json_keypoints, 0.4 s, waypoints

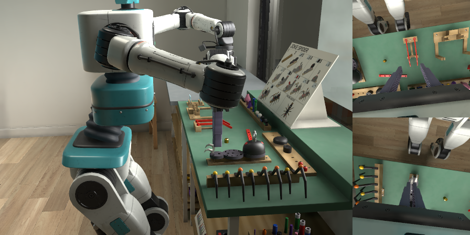R 333 -127 76, 0 0 -100, -1 100 -1, 8. L 410 192 138, 0 0 -100, -2 100 0, 64. Base. Camera 161 -1146 497, 4 95 -31, 100 -5 -2
{"right": {"points": [332.6, -126.8, 196.4, 333.3, -141.2, 76.5, 333.0, -113.6, 76.4]}, "left": {"points": [409.9, 192.1, 257.7, 409.1, 234.2, 137.8, 410.7, 150.5, 137.6]}, "base": [0.0, 0.0, 0.000]}

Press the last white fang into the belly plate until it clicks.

{"right": {"points": [332.2, -126.3, 185.6, 332.7, -136.5, 65.6, 332.4, -116.5, 65.6]}, "left": {"points": [409.9, 191.9, 257.7, 409.1, 234.0, 137.8, 410.7, 150.3, 137.7]}, "base": [0.0, 0.0, 0.001]}
